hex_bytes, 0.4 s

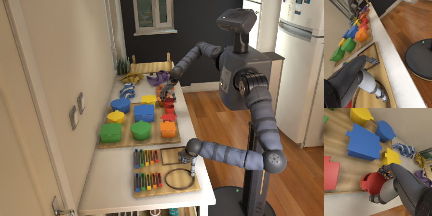R 7 790 1667, 22 98 1, -89 20 42, 71, tips 14 6 125, 22 91 126, 4 93 125, -12 87 122, -28 89 109. L 90 869 1065, -2 100 1, 23 1 -97, 96, tips 7 10 123, 23 -107 124, 7 -108 125, -10 -40 66, -22 -39 60. Base. Camera 894, -2 45 89, 100 5 0

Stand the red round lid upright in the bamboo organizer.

7F98007E88008008006988008008007F67F28018008008008008008008008008008DE8467FD80280E79200085680C8018008008007F98178038008008008008008007FE800803
